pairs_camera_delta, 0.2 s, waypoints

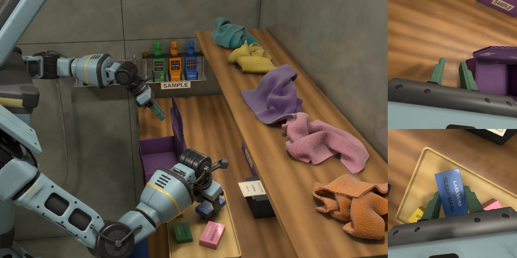R 51 235 1374, 23 67 71, 73 36 -58, 47. L -124 -53 1704, 59 73 35, 8 38 -92, 30. Base. Camera 937, 1 -86 -51

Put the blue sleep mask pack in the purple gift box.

R: position x=-17 y=-42 z=-21 rotation rx=+0.0 ry=+3.9 rz=+2.3 grip=-3 | L: position x=+0 y=+0 z=+0
